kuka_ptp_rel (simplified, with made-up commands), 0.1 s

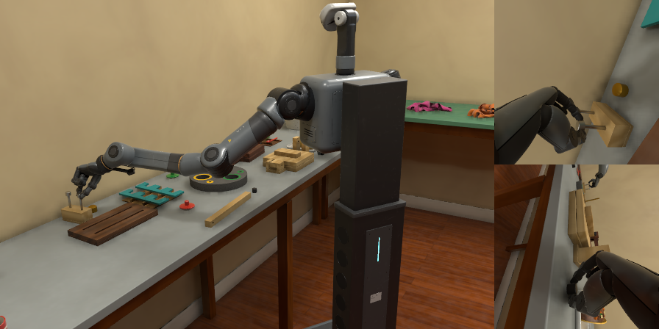R joints 77 -4 119 69 -20 -93 -165, 643 -288 17, 68 10 -73, 5 98 18, 6, tips 15 31 123, 25 62 125, 6 44 68, -13 41 59. L joints -2 52 28 61 18 -38 -11, 379 883 108, -13 59 -79, -90 -41 -17, 6, tips 17 -30 123, 25 -60 124, 6 -45 64, -14 -42 57. Torso joints 748. Base. Camera -1303 941 712, 88 -37 -31, -40 -92 -4

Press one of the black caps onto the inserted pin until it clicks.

R: PTP_REL {A1 0.01, A2 -0.04, A3 -0.02, A4 0.07, A5 0.02, A6 -0.03, A7 0.00}
R: GRIP(9.6)
R: SET_thumb({thumb_x 0.4, thumb_y -2.6, thumb_z 0.1})
R: SET_index({index_x 0.5, index_y 2.3, index_z 0.0})
R: SET_ring({ring_x 0.0, ring_y -0.4, ring_z 1.1})
L: GRIP(0.0)
